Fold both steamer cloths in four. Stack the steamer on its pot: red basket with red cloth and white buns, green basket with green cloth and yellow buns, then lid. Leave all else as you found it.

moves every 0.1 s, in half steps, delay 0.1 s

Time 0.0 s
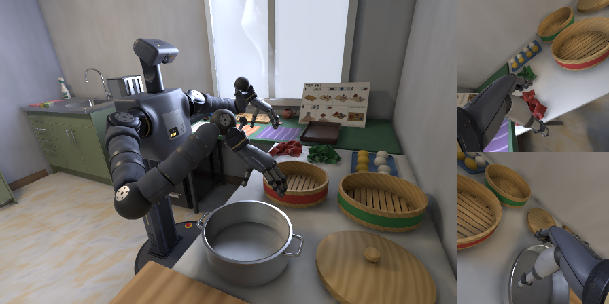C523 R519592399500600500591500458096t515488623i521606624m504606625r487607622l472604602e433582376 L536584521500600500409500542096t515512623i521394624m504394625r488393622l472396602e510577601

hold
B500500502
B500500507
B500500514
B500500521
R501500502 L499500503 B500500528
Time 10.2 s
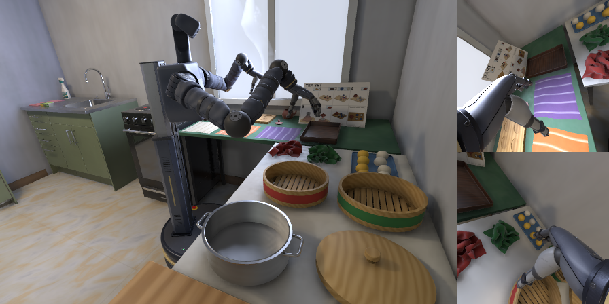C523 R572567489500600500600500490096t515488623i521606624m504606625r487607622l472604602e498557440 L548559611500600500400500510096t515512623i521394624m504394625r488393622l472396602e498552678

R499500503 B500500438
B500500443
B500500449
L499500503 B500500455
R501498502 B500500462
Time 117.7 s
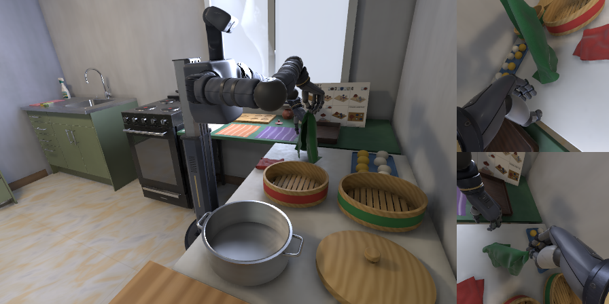C523 R585565502499600500594501535000t515552620i524557625m504551622r488551622l472553609e528530421 L589608548499600501457499590035t515478624i521428625m504429625r487428622l472426609e560554647

hold
hold
hold
hold
R502504499
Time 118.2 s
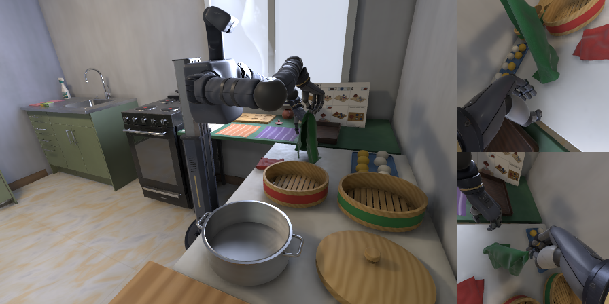C523 R585565502499600500594501535000t515552620i524557625m504551622r488551622l472553609e528530421 L589608548499600501457499590035t515478624i521428625m504429625r487428622l472426609e560554647

R504508500
R510514501
R514518503
R518520503
R520518502
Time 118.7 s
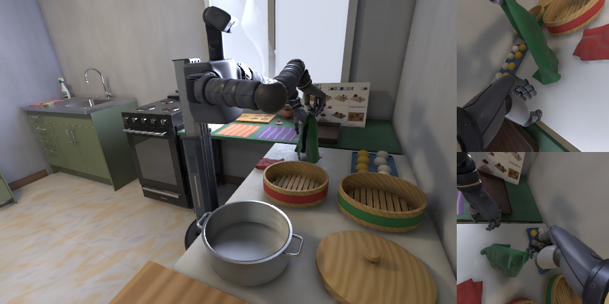C523 R588569503499600500594501535000t515552620i524557625m504551622r488551622l472553609e529532422 L589608548499600501457499590035t515478624i521428625m504429625r487428622l472426609e560554647

R523514503
R523510503499502498500
R524508504
R525506503502504499500
R527506502502504499500e508498509
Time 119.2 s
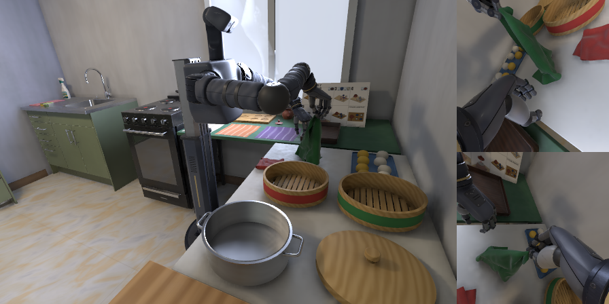C523 R594572503500600500594500533000t515552620i524557625m504551622r488551622l472553609e532534425 L589608548499600501457499590035t515478624i521428625m504429625r487428622l472426609e560554647

R527506502500506500500
R527506502500506500500
R529504501500508500500
R532502502499508498500
R532502502499508498500
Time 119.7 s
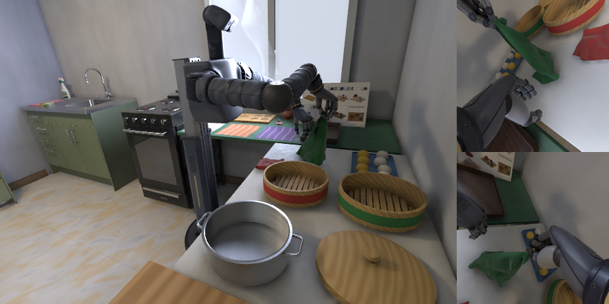C523 R602573504500600500596500527000t515552620i524557625m504551622r488551622l472553609e535534429 L589608548499600501457499590035t515478624i521428625m504429625r487428622l472426609e560554647

R530502503501508497500
R532502502502510499500
R532502502500510500500
R527502502500508500500
R520500502499506498500
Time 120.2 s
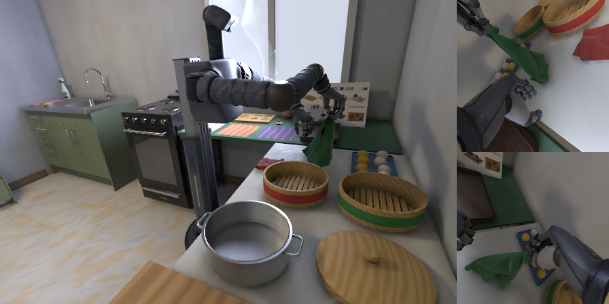C523 R610574504500600500598500520000t515552620i524556625m504551622r488551622l472553609e539534433 L589608548499600501457499590035t515478624i521428625m504429625r487428622l472426609e560554647

R514498501499506498500
hold
R503500501
R500500500
hold
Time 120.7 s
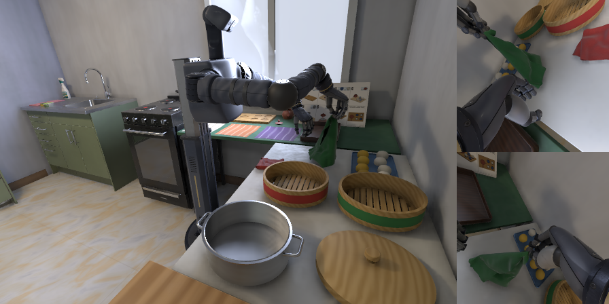C523 R612574505500600500598500517000t515552620i524556625m504551622r488551622l472553609e540534435 L589608548499600501457499590035t515478624i521428625m504429625r487428622l472426609e560554647

hold
hold
hold
hold
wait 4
R499500498 L504496500
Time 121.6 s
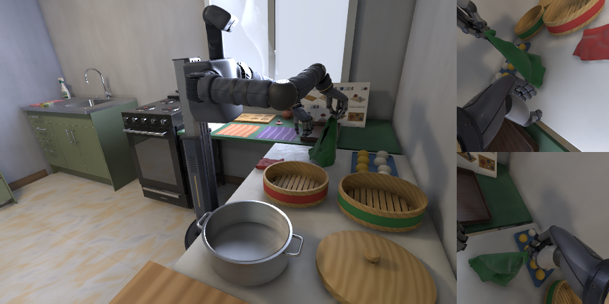C523 R612574504501600500598500517000t515552620i524556625m504551622r488551622l472553609e540534435 L589608548499600501457499590035t515478624i521428625m504429625r487428622l472426609e560554647

R498500497 L513494499500502500500
R498500492 L522492498500504500500
R496500490 L526490496500506500500
R494500487 L532488495500506500500
R493500485 L536486494499506498500
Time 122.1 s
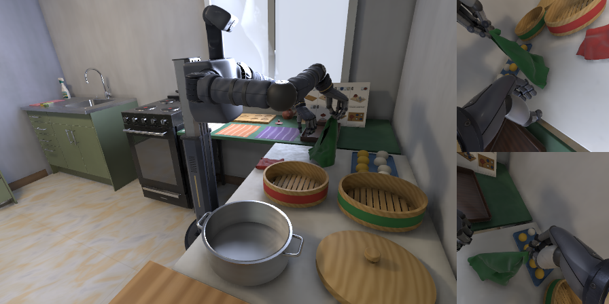C523 R611574503501600500598499517000t515552620i524556625m504551622r488551622l472553609e539534433 L595606547499600501461499592035t515478624i521428625m504429625r487428622l472426609e562554645

R495500484 L537488491499506498500
R493500485 L538490489500506500500
R492500484 L538492489500504500500
R494500483 L538494489
R495500484 L534496486499502498500
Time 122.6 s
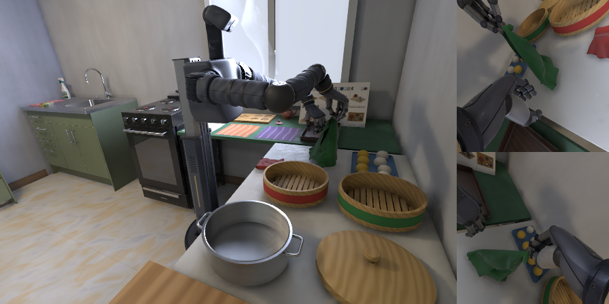C523 R609574498501600500598499517000t515552620i524556625m504551622r488551622l472553609e536534430 L605603545500600500465500594035t515478624i521428625m504429625r487428622l472426609e566556640

R492500484 L533496485t500501500m500499500r500499500
R492500484 L534498484
R492500484 L533500482i500499500l500499500
R493500481 L532502480
R493500481 L531502478t500501500i500499500m501499500r500499500l500499500
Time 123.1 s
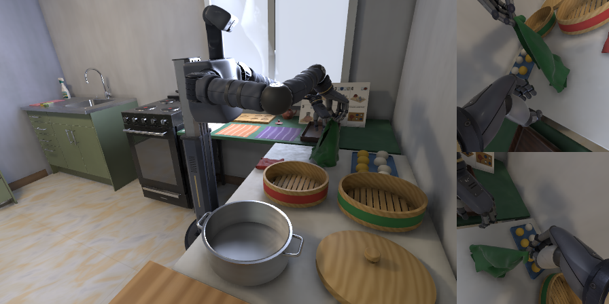C523 R608574494501600500598499517000t515552620i524556625m504551622r488551622l472553609e533535426 L614603540500600500465500594036t515479624i521427625m503428625r487427622l472425609e571560634

R493500481 L529502475
R491502482 L528502473i500499500m500499500l500499500
R491502482 L530504472t501501500
R493500481 L527506472i500499500m500499500r500499500l500499500
R494500483 L525506473
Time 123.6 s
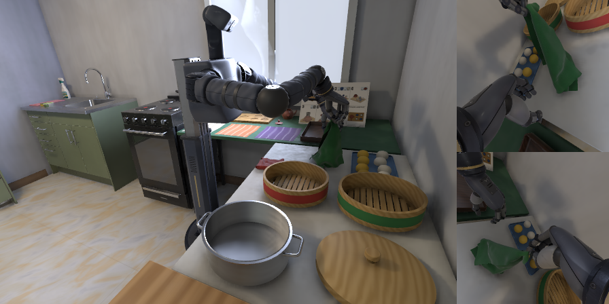C523 R606574489501600500598499517000t515552620i524556625m504551622r488551622l472553609e530535422 L622604533500600500465500594038t515480624i521426625m504426625r487426622l472424609e576563625

R493500485 L520506476t500501500
R495500489 L515504482500500500500
R496500490 L509504485
L505502492
hold
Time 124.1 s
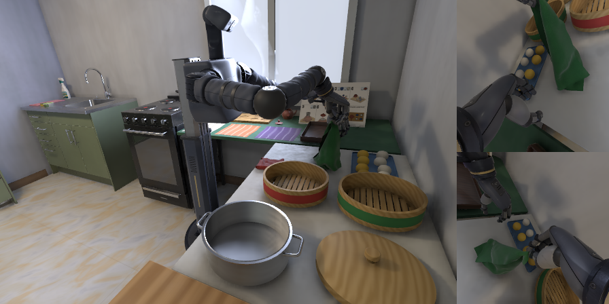C523 R605575486501600500598499517000t515552620i524556625m504551622r488551622l472553609e528536420 L626605528500600500465500594040t515480624i521426625m504426625r487425622l472424609e578565619

hold
hold
hold
hold
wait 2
R500498500 L502500499498498504500
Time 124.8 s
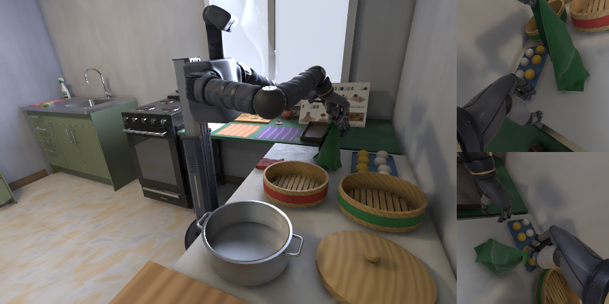C523 R605575486501600500598500517000t515552620i524556625m504551622r488551622l472553609e528536420 L626605528500600500465500594040t515480624i521426625m504426625r487425622l472424609e578565619

R498494501500498500500 L502498496495496508500
R498490504 L503498493493494511500
R498488504500496500500 L506498491492492514500
R499486505501494502500 L507496489487490517500
R499486505e503486501 L507496489486488520500t500499500i500501500r500501500
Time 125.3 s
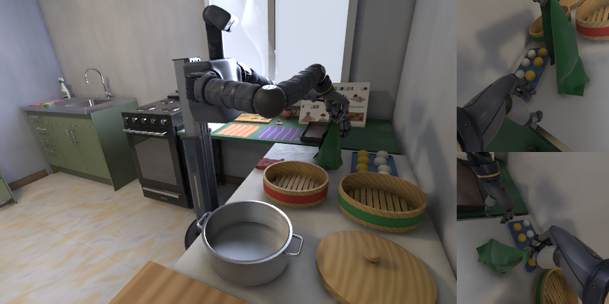C523 R604572487500600500598500520000t515552620i524556625m504551622r488551622l472553609e528535421 L627605526489599493460502591040t515480624i521426625m504426625r487425622l472424609e579566617

R497486507500496500500 L507498489486488523500m500501500e502504492
R494484506500494500500 L507496489485488521500m500501500l500501500
R496482505500494500500 L509494488486488520500
R496484505500494500500 L507498489487488522500t500499500
R497484507 L507498489486488523500
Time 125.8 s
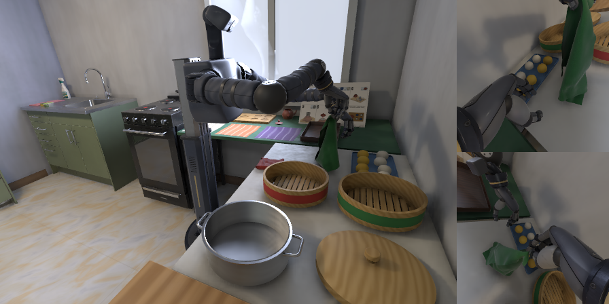C523 R603568488500600500597500525000t515552620i524556625m504551622r488551622l472553609e528531421 L628603522471593478449504586038t515479624i521427625m504427625r487426622l472424609e579567614

R496486505500496500500 L507500489485488521500r500501500
R497484507500494500500 L507498489485488521500i500501500m500501500
R496484505500494500500 L506498487486488520500m499500500l500501500
R498484504500494500500 L506498487487488522500t500495500i500503500m500501500
R496484505500494500500 L504498488486488523500t499500500i500501500
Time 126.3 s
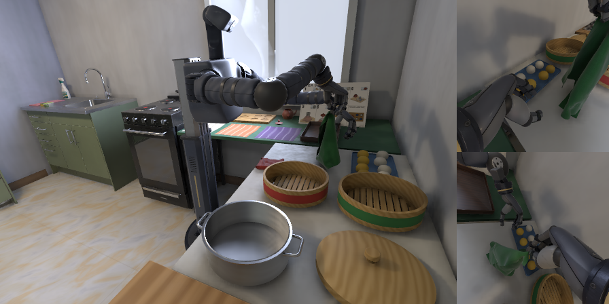C523 R603564490500600500596500530000t515552620i524556625m504551622r488551622l472553609e528530421 L629603519457582463439504579035t515478624i521428625m504427625r487427622l472425609e579570611

R497484507503496501500i496484494 L505498490485488521500t499500500
R497484507501496502500 L505500490486488520500t500501500m500501500r500501500l500501500
R499486505500496500500 L505500490488488519500
R498488504500496500500i498484493m500496499 L505498490489490516500
R497492502500496500500t504516491 L505500492491492512500
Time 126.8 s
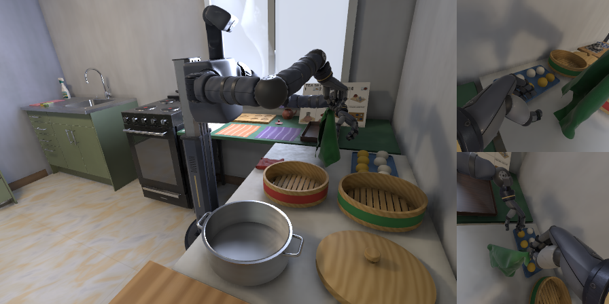C523 R602560491500600500594500533000t514552620i521556625m504551623r488551622l472553609e529528421 L630602515448568449431501572034t515478624i521429625m504429625r487428622l472426609e578574608

R498492501 L501500495494496509500
Ri499483493r500499500l500499500 L501500497498498504500
hold
L500498500500500500500
Rt504516491
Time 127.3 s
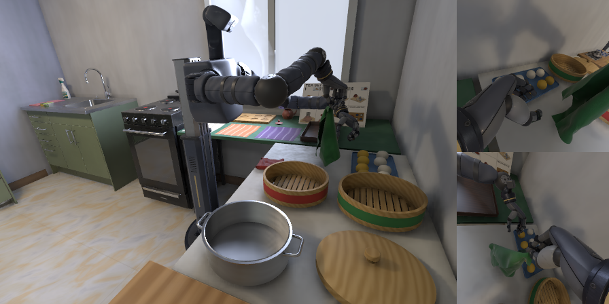C523 R602559491500600500594500534000t515553619i524554625m503551623r488550622l472552609e529528421 L631602515446564446429500571034t515478624i521429625m504429625r487428622l472426609e577574607

Rm501496498
hold
hold
hold
hold
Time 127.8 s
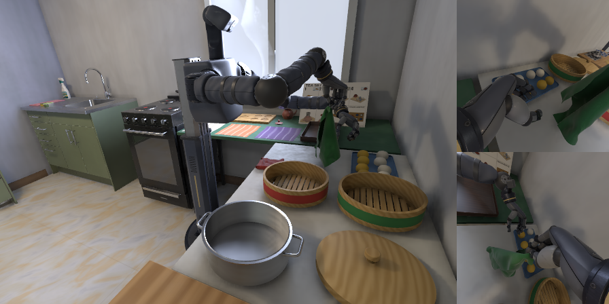C523 R602559491500600500594500534000t515553619i524554625m504551623r488550622l472552609e529528421 L631602515446564446429500571034t515478624i521429625m504429625r487428622l472426609e578574607

hold
hold
hold
hold
hold
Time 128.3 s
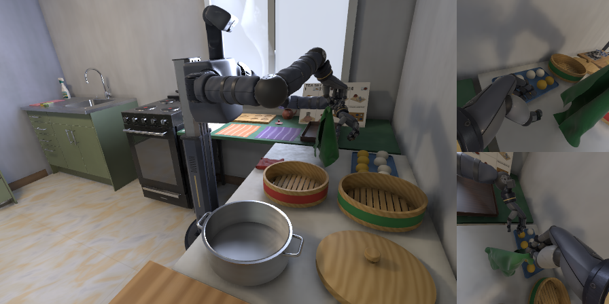C523 R602559491500600500594500534000t515553619i524554625m504551623r488550622l472552609e529528421 L631602515446564446429500571034t515478624i521429625m504429625r487428622l472426609e578574607

hold
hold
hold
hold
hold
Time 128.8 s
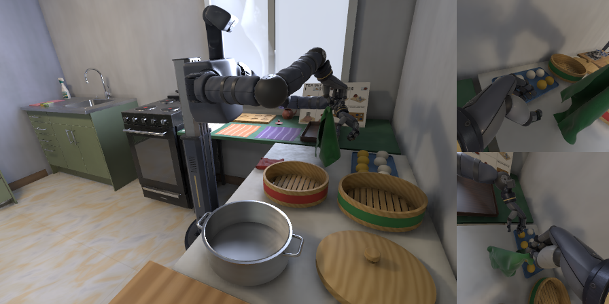C523 R602559491500600500594500534000t515553619i524554625m504551623r488550622l472552609e529528421 L631602515446564446429500571034t515478624i521429625m504429625r487428622l472426609e578574607

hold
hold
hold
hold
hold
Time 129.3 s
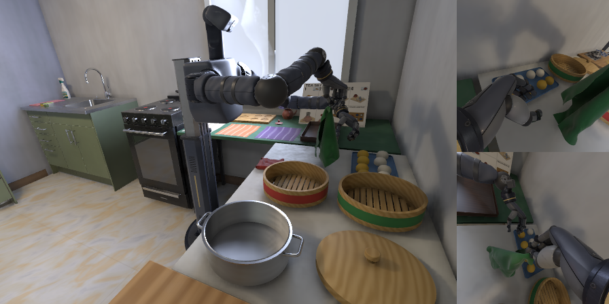C523 R602559491500600500594500534000t515553619i524554625m504551623r488550622l472552609e529528421 L631602515446564446429500571034t515478624i521429625m504429625r487428622l472426609e578574607

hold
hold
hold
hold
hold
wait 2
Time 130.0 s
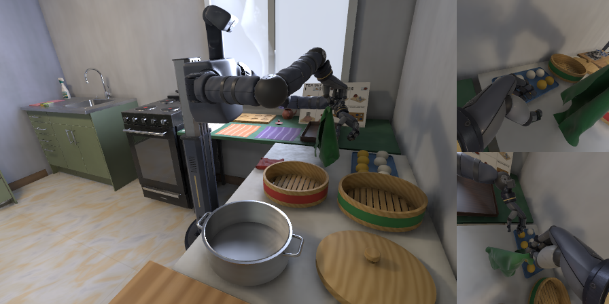C523 R602559491500600500594500534000t515553619i524554625m504551623r488550622l472552609e529528421 L631602515446564446429500571034t515478624i521429625m504429625r487428622l472426609e578574607

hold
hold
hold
L496502498500498500500
L491504494500494500500
R498500501 L487506489500492500500
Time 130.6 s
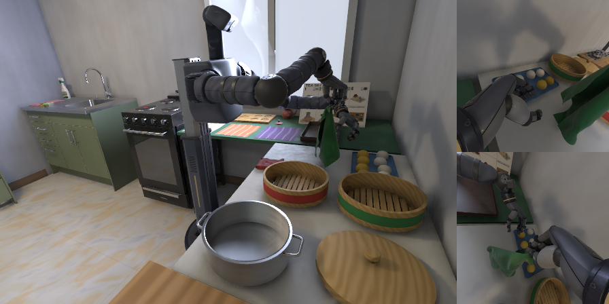C523 R602559491500600500594500534000t515553619i524554625m504551623r488550622l472552609e529528421 L630602514447565445428500570034t515478624i521429625m504429625r487428622l472426609e577575608

L484508486500490500500t500501500
L481510484500488500500
L479510480500486500500m500499500r500499500l500499500
L478510479500488500500
L478510479500490500500
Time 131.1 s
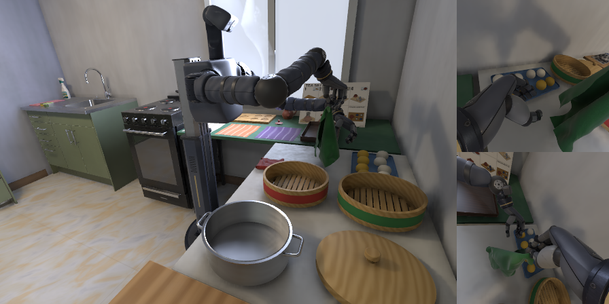C523 R602559491500600500594500534000t515553619i524554625m504551623r488550622l472552609e529528421 L626604510453565440421500562035t515478624i521429625m504428625r487428622l472426609e574578611

L479510478500490500500
L481506476
L480506475500496500500
L480506475
L480504475e503500493
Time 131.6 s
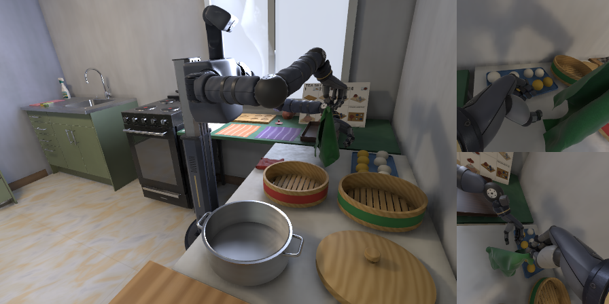C523 R602559491500600500594500534000t515553619i524554625m504551623r488550622l472552609e529528421 L620606503457565437418500557035t515479624i521429625m504428625r487427622l472425609e572580610

L481504476
L483502475
L482504474
L482502474
L482502474
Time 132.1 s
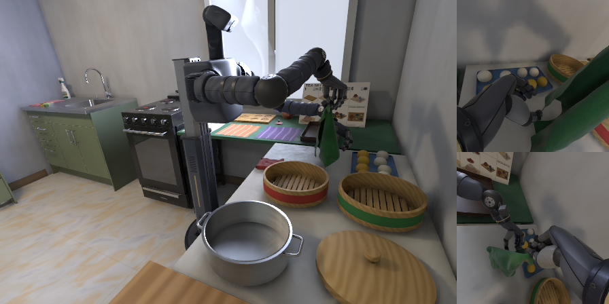C523 R602559491500600500594500534000t515553619i524554625m504551623r488550622l472552609e529528421 L615608497457565437418500557035t515478624i521429625m504428625r487427622l472425609e572580608

L484502477
L486500478
L490500483
L493500488
hold
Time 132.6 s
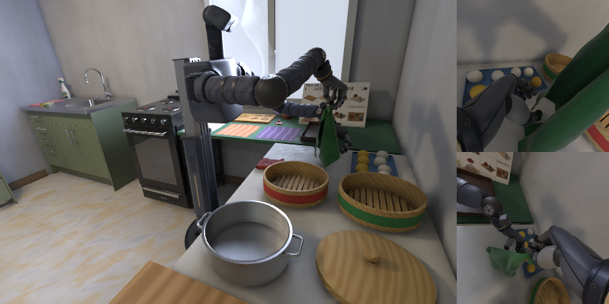C523 R602559491500600500594500534000t515553619i524554625m504551623r488550622l472552609e529528421 L612608491457565437418500557035t515478624i521429625m504428625r487427622l472425609e572582605

hold
hold
hold
hold
hold
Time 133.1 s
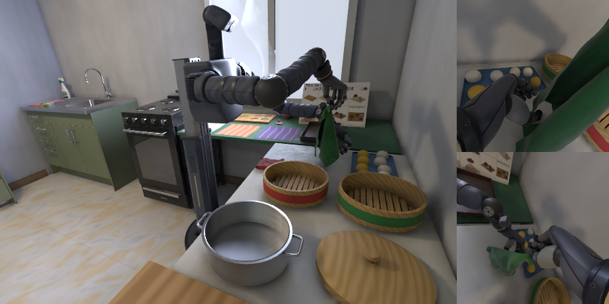C523 R602559491500600500594500534000t515553619i524554625m504551623r488550622l472552609e529528421 L612608491457565437418500557035t515478624i521429625m504428625r487427622l472425609e572582605

hold
hold
hold
hold
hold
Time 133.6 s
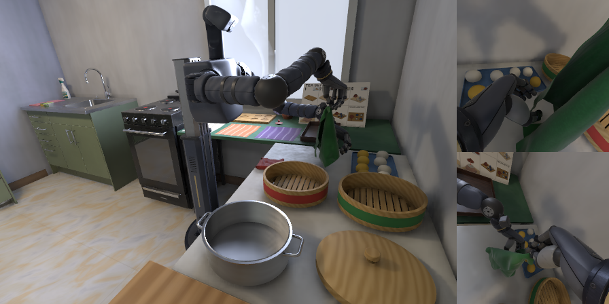C523 R602559491500600500594500534000t515553619i524554625m504551623r488550622l472552609e529528421 L612608491457565437418500557035t515478624i521429625m504428625r487427622l472425609e572582605

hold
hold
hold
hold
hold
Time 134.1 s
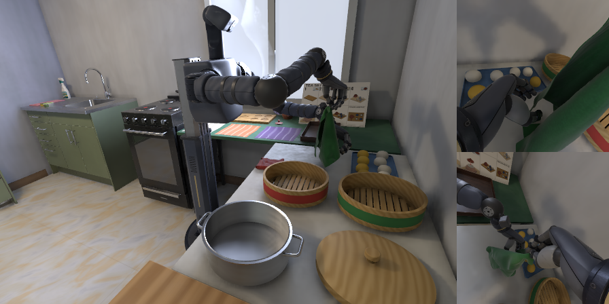C523 R602559491500600500594500534000t515553619i524554625m504551623r488550622l472552609e529528421 L612608491457565437418500557035t515478624i521429625m504428625r487427622l472425609e572582605

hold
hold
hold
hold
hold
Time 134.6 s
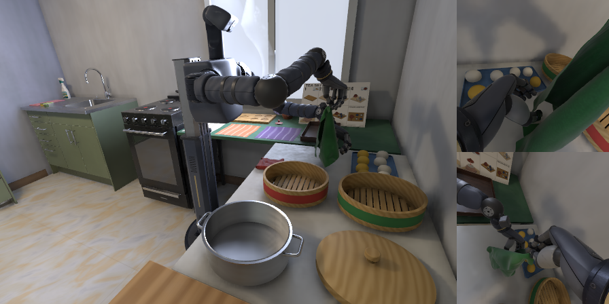C523 R602559491500600500594500534000t515553619i524554625m504551623r488550622l472552609e529528421 L612608491457565437418500557035t515478624i521429625m504428625r487427622l472425609e572582605

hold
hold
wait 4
Lt500498500i500501500r500503500l500503500
Lt501492499i500504500m500502500
Lt500498500i500501500m500501500
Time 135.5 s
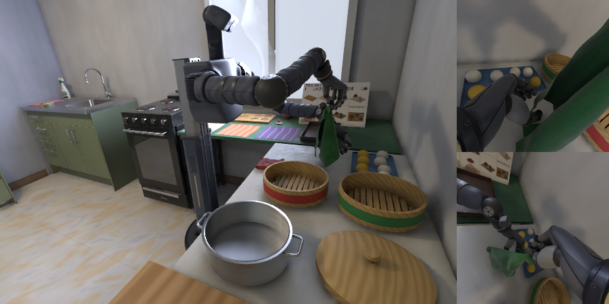C523 R602559491500600500594500534000t515553619i524554625m504551623r488550622l472552609e529528421 L612608491457565437418500557034t515478624i521429625m504428625r487429622l472427609e572582605

Lt500492498i500504499m500503499
Lt499501500i500501500m500502500
Lt500497500i500503500m500501500r500505500l500505500
Lt500501501m500502500r500504500l500504500
Li500501500m500501500r500505500l500505500
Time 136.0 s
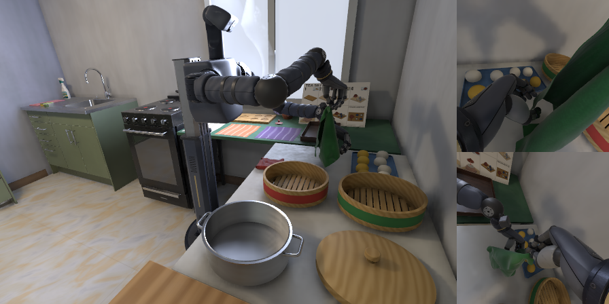C523 R602559491500600500594500534000t515553619i524554625m504551623r488550622l472552609e529528421 L612608491457565437418500557025t515472624i521433625m504431625r487433622l472431609e572582605

Lt501493498i500504499m500503499r500501500l500501500
Lt500501500i500499500m500499500
Lt500494499i500503500m500501500
Lt499503501i500499501m500502501
Lt500498500i500501500m500501500
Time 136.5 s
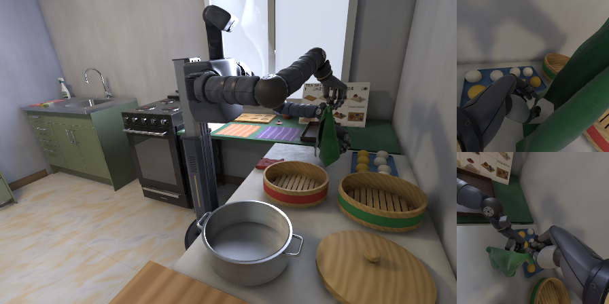C523 R602559491500600500594500534000t515553619i524554625m504551623r488550622l472552609e529528421 L612608491457565437418500557019t515468623i521436625m504433625r487435622l472433609e572582605

Lt501491498i500505499m500503500r500504500l501504500
Lt500501501i500501500m500502500
Lt500499500i500502500r500505500l500505500
Lt499504501m500502500r500500499l500500499
Lt500498500m500501500r500502500l500502500
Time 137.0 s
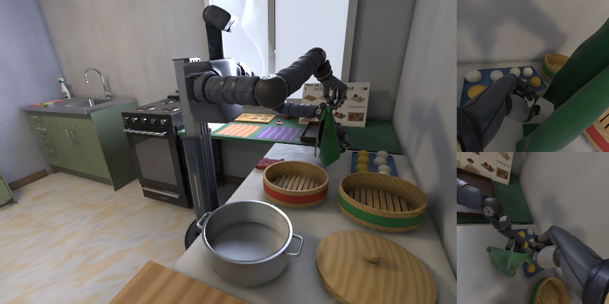C523 R602559491500600500594500534000t515553619i524554625m504551623r488550622l472552609e529528421 L612608491457565437418500557015t515467624i521438625m504436625r487439622l472438609e572582605

Lt501491498i500504499m500502499r500502500l500502500
Lt500499500i500501500m500501500
Lt500497499i500503500m500502500r500503500l500502500
Lt499502502m500503501r500501500
Lm500504500
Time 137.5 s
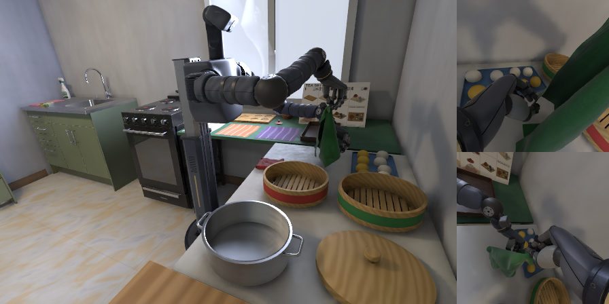C523 R602559491500600500594500534000t515553619i524554625m504551623r488550622l472552609e529528421 L612608491457565437418500557008t515463623i521442625m504438625r487442622l472440609e572582605

Lt500500501m500501500r500502500l500503500
Lt501490497i500506499m500503499r500504500l500504500
Lt501486495i500508498m500504499r500504500l500504500
Lt501485494i499508497m500505498
Lt501488495i499508497r500502500l500502500
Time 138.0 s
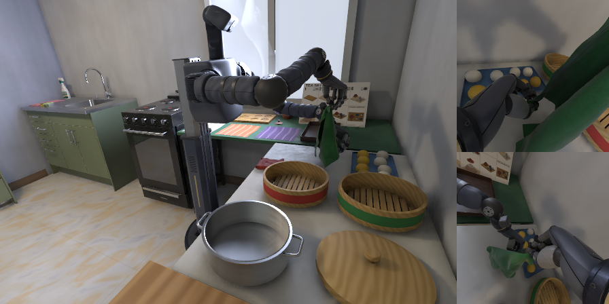C523 R602559491500600500594500534000t515553619i524554625m504551623r488550622l472552609e529528421 L612608491457565437418500557000t515456622i521445624m504444624r487446622l472444609e572582605

hold
hold
hold
Lm500502499
hold
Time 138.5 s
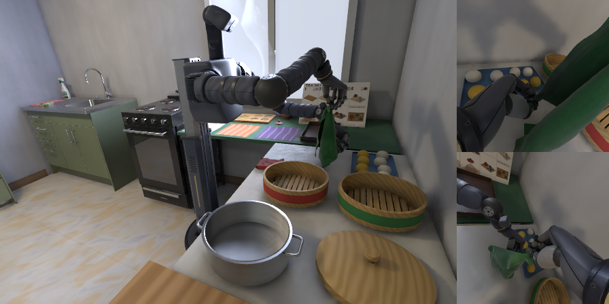C523 R602559491500600500594500534000t515553619i524554625m504551623r488550622l472552609e529528421 L612608491457565437418500557000t515456622i521445625m504444624r487447622l472446609e572582605

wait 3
R500500500500498500500 L502496503
R499500498500496500500 L505494509503500498500
R501500497500496500500 L511490514507502496500
R500500496500494500500 L515488517509502495500t502489496
R500500496500492500500 L518486522510502494500
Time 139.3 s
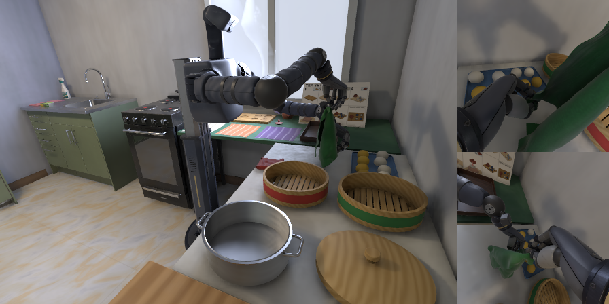C523 R602559491500600500593500537000t515553619i524554625m504551623r488550622l472552609e529528421 L613606493457567440418500558000t515456622i521445625m504444624r487447622l472446609e574580606

R500502496499490498500 L517484525512502493500r500501500
R500502496499490498500 L517482525513502490500l500501500
R500502496500490500500 L517480525513502490500m500503500
R501502495500490500500 L516478523512502493500i500509497
R500502493500490500500 L515480524512502493500
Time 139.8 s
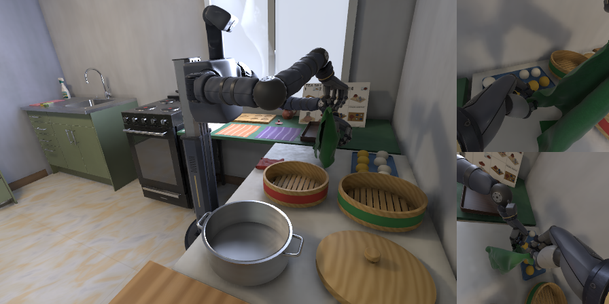C523 R602560490500600500589500545000t515553619i524554625m504551623r488550622l472552609e528529420 L618602499462576448419500559000t515455622i521445625m504444624r487448622l472446609e577574609

R500502493500490500500 L513480525511504491500i499510497r500501500
R500500496500490500500 L510478524511504491500t501488495l500501500
R500500496500490500500 L509476523513504490500m500503498
R500500493500488500500 L510476524513504490500
R500502493502488499500 L512476523511504491500i500510496
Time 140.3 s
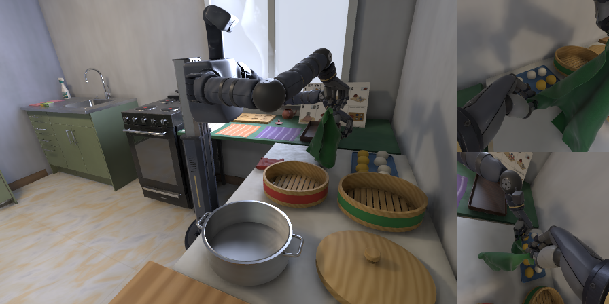C523 R602560488500600500585500553000t515553619i524554625m504551623r488550622l472552609e527530419 L622597506467585458421500561000t515456622i521445625m504446624r487449622l472447609e580569612

R500502493502488499500 L512474523511506491500
R500502493500488500500 L509474523514506492500
R500502493498488501500 L507472524513506490500m501503499
R500502493500490500500 L509472523511506491500
R501502495500490500500 L508470521511504491500
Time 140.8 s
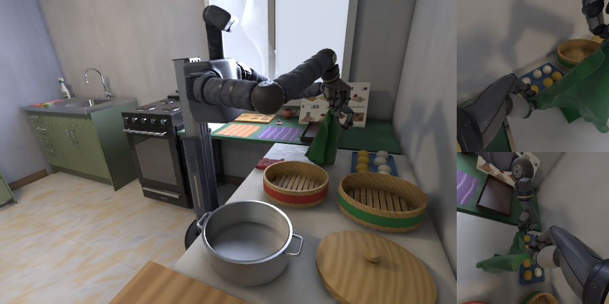C523 R602561486500600500578500562000t515554619i524553625m504551623r488550622l472552609e526532419 L625590513473591469424500565000t515455622i522446625m504445624r487449622l472448609e582563614

R501502495500488500500 L507470519513504490500
R500500493500488500500 L504470518513504490500
R500500493500490500500 L505470516511504491500
R500502493500490500500 L503470512511504491500
R501504495500490500500 L500468512512504488500
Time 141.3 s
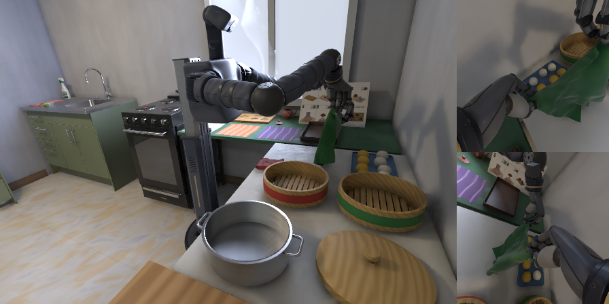C523 R602561484500600500572500570000t515554619i524553625m504551623r488550622l472552609e526533419 L627583518481596479426500568000t516455622i522446625m504445624r487449622l472448609e584557614

R503502493500490500500 L500468512512502488500
R501502495500490500500 L498468513513502490500
R501502495500490500500 L497468511513502490500e508472502
R501502495500490500500 L495466510513502490500
R501500495500492500500 L493466511512502488500
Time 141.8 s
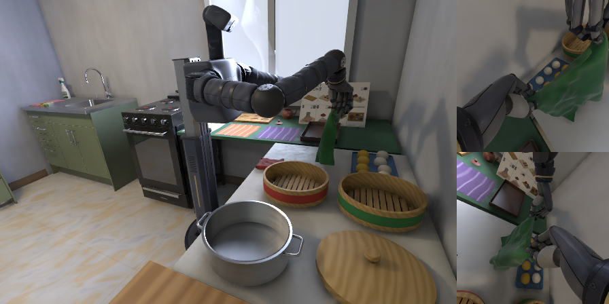C523 R603562483500600500565500576000t515554619i524553625m504551623r488550622l472552609e526534419 L627574522490599490428500569000t516455622i522445625m504445624r487449622l472448609e586551615

R503502493500492500500 L492466510512502488500
R503502493500492500500 L492466510512502488500
R501502495500492500500 L491466508511502491500
R501502495500494500500 L490470506509502492500
R501502497500496500500 L493478504507502493500
